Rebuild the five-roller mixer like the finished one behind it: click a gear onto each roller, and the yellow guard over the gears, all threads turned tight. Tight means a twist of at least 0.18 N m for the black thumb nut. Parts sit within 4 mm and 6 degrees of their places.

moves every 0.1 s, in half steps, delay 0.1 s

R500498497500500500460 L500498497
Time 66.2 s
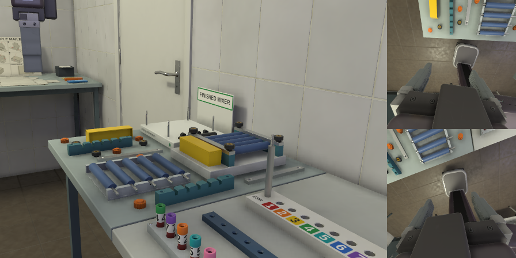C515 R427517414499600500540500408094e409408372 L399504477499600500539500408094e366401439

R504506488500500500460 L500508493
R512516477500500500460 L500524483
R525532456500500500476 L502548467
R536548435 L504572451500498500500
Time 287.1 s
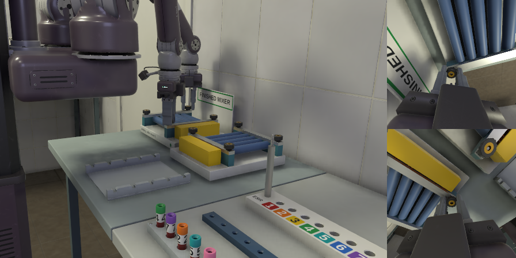C515 R482567516499600500470500405025e475446487 L496566574500600500400500504024e459458544

R501498498501562498510 L496502492500564500510
R501498498500512500508 L496502492500512500509
R501498496500462500500 L500498497500464500500
R500498497501422498500 L501498498500426500500
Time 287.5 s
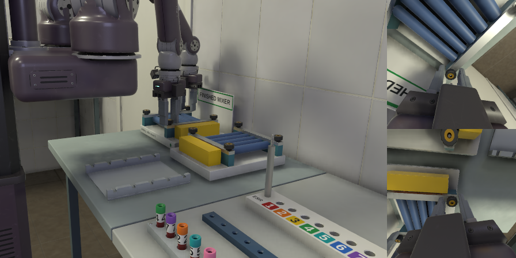C515 R482567516499600500434499425033e475446487 L495567573500600500410500544034e459458544

R500498497501400498500 L501496498500402500500
R500500497500392500500 L500496497500392500500
R500500497500394500500 L498498499500392500500
R500498497500392500500 L500498497500390500500
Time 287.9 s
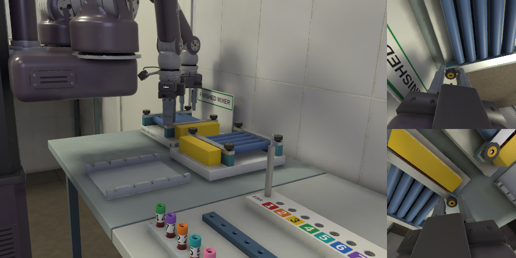C515 R483567516500600500506500400033e475446487 L495566573500600500405500469033e460458544

R500498497500390500500e502500501 L500498497500390500500e497506498
R500498497500390500500 L500498497500392500500
R498498499500392500500 L500498497500392500500
R498498499498392499500 L500498497500392500500
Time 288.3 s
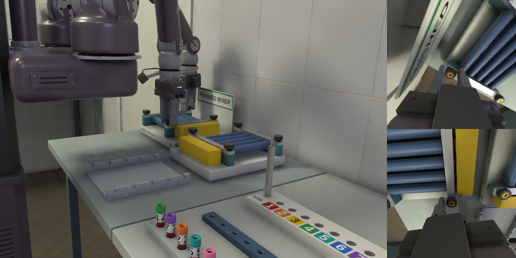C515 R483566516500600500577500437033e475446487 L495567573500600500458500409033e459458543

R500500497498392499500 L500498497500392500500
R500500497500392500500 L498498499500392500500
R500498497500390500500 L498498499498390499500
R500498497500390500500 L500498497498390499500
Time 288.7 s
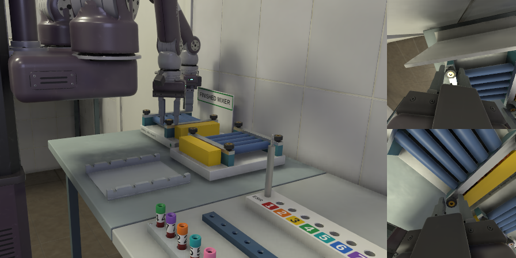C515 R482567516500600500599500514033e475446487 L495567573500600500538500408033e459458544

R498498496500394500500 L500496497500394500500
R498498496500392500500 L500496497500392500500
R500498497500390500500 L500498497500390500500
R500498497500390500500 L500498497500390500500
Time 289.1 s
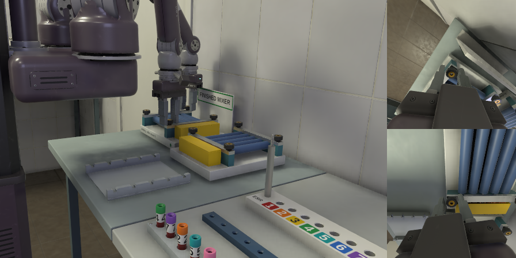C515 R482567516500600500566500575033e475446487 L495566573500600500589500455033e459458544

R500498497500394500500 L500498497500394500500
R500498497500392500500 L500498497500392500500
R498498499500392500500 L498498496500392500500
R498498499500392500500 L498498496500392500500
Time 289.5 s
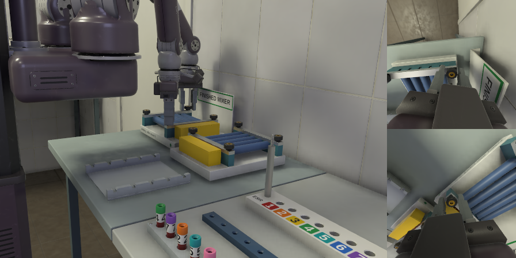C515 R482566516500600500489500599033e475446487 L495567573500600500593500536033e460458544

R500500497500396500486 L498498499500396500485
R500500497500414500500 L498498499500414500500
R501498498502434501500 L498498496500434500500
R501500498502462501500 L498498496500462500500
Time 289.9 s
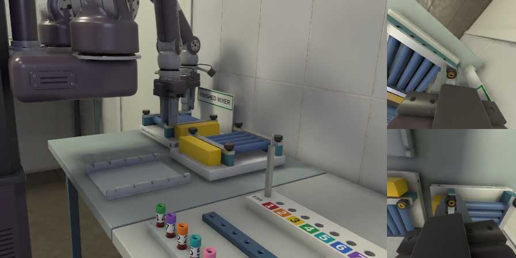C515 R482566516500600500421500561025e475446487 L495567573500600500539500592025e460458544

R501500498500488500492 L498498496500488500492
hold
hold
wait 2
R501498498500526500500 L498498496500526500500
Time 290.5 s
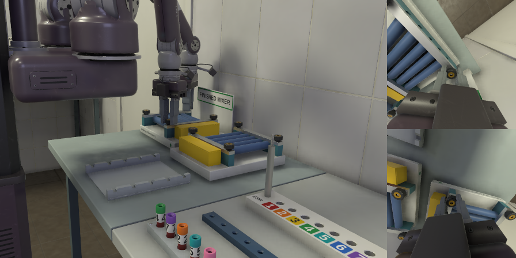C515 R482566516500600500414500551024e475446487 L495567573500600500528500596025e460458544

R501498498500556500500 L498498496500556500500
R501500498501582498500 L498498496500580500500
R500500500501600498500 L498498496500600500500
R500500500501608498500 L498498496500608500500
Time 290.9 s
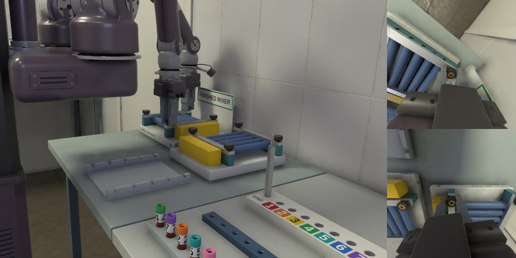C515 R482566516500600499446500584024e475446487 L495567573500600500568500573025e460458544

R500500500501610498500 L498498496500608500500
R500500500501612498500 L498498496500610500500
R500500500501612498500 L498498496500610500500
R500500500501610498500 L498498496501608498500
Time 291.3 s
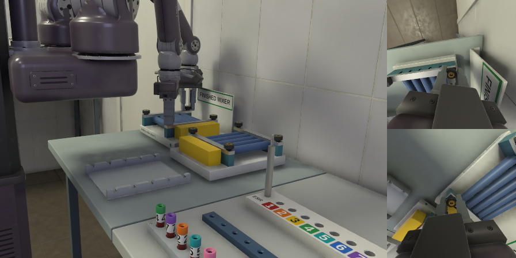C515 R482567516500600500524500597024e475446487 L495567573500600500600500500025e460458544

R500500500501612498500 L499498494501610498500
R500500500501612498500 L499498494500610500500
R500500500503612500500 L499498494500610500500
R500500500503610500500 L499498494500608500500
